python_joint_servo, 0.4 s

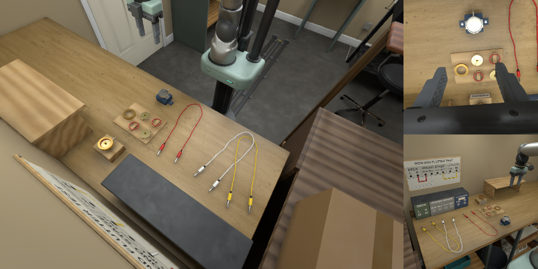R joints -5 4 -22 99 2 76 -17, 452 -116 344, 2 0 -100, 1 100 0, 62. Torso joints 504. Base. Camera 895 378 742, -45 -24 -86, -55 83 6
arm.servo_j([-0.085, 0.072, -0.383, 1.729, 0.033, 1.323, -0.297])
arm.gripper.move(0.062)
torso.move(0.504)
base.move(0.000, 0.000, 0.000)

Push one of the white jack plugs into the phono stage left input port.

arm.servo_j([-0.195, 0.087, -0.287, 1.820, 0.032, 1.142, -0.078])
arm.gripper.move(0.030)
